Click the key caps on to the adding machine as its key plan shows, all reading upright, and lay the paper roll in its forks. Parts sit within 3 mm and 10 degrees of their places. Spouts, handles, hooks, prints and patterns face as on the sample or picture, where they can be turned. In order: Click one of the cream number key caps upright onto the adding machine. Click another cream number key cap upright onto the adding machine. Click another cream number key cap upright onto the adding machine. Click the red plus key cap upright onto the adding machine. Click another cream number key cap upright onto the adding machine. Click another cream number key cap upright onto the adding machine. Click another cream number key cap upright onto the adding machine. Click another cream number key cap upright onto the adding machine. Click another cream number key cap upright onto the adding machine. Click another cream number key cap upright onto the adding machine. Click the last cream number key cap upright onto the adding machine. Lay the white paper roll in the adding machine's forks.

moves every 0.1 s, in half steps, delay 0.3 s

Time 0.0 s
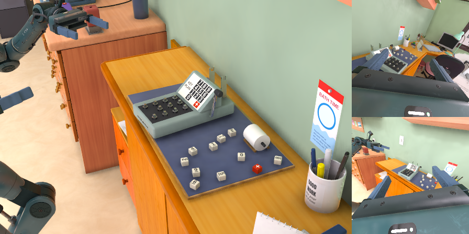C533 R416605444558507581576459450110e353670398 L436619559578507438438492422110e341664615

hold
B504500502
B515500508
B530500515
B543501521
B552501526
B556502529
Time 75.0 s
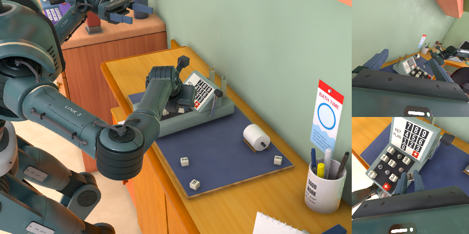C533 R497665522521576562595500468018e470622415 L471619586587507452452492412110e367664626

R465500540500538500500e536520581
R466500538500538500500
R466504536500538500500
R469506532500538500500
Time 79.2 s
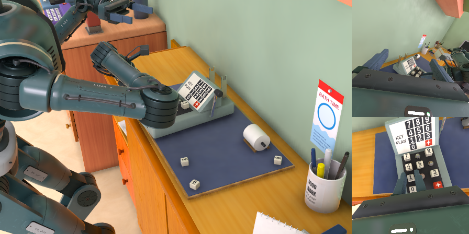C533 R480665541559575529545500410022e486627461 L471619586587507452452492412110e367664626

R531500412499512504500e483482405
R532508407499512504500
R532514405499512504500
R534520405497510504500
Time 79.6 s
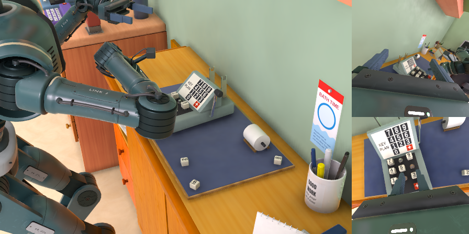C533 R485662526559577524538500408030e485624448 L471619586587507452452492412110e367664626

R534526405497510504500
R531530408499512504500
R530534416499512504500
R525536428499512504500
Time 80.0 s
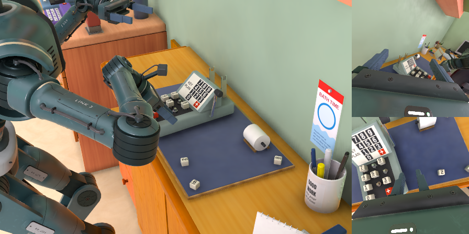C533 R492666505558579519530500405030e476622424 L471619586587507452452492412110e367664626

R520534443499512504500e465490462
R514530460500510502500
R509524475500506502500
R502518488
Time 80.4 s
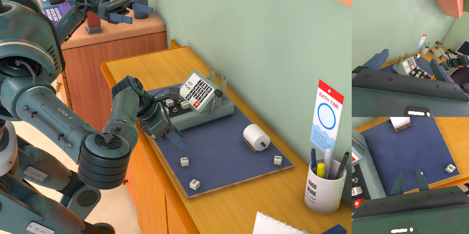C533 R498674487557581513521501402030e463621407 L471619586587507452452492412110e367664626

R501512496
hold
hold
hold
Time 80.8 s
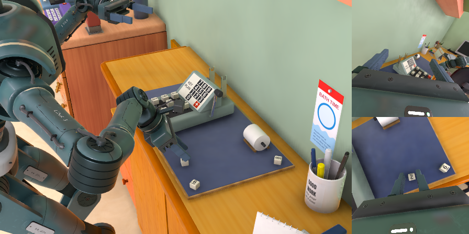C533 R500678483557582511518501402030e460620404 L471619586587507452452492412110e367664626

R500512502
R500524502
R500524500
R500518500
hold
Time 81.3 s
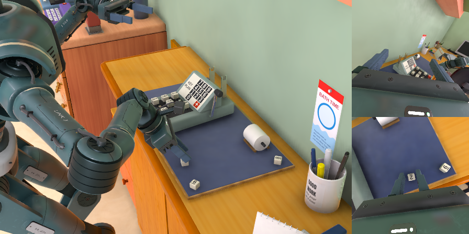C533 R500680483557582511517501402030e460621404 L471619586587507452452492412110e367664626

hold
hold
R500500500500500500491
hold
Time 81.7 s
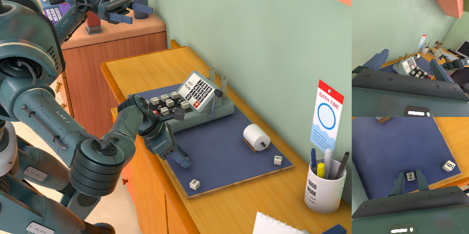C533 R500684483556582511518501402030e460622405 L471619586587507452452492412110e367664626

R500500500500500500491
hold
R500500500500500500492
hold
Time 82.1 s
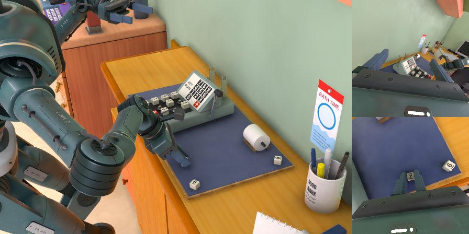C533 R500684483557582511518501402021e460622405 L471619586587507452452492412110e367664626

R500500500500500500492
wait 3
R500482500
R500466500
R499468504500490500500
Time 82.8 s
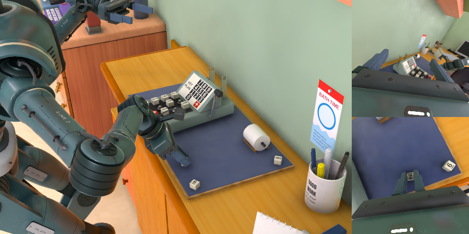C533 R500684483557582511518501402018e460622405 L471619586587507452452492412110e367664626

R498478510500480500500
R497484514500472500500
R494484517500464500500
R492484521500462500500
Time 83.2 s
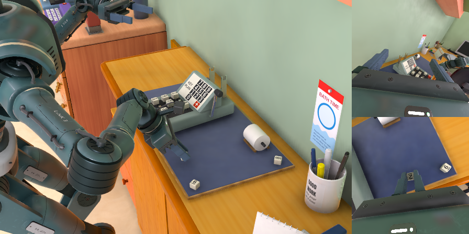C533 R500679483556582511519501402018e459620403 L471619586587507452452492412110e367664626

R492486521500462500500
R494488521500464500500
R494488521500464500500
R493486523500462500500
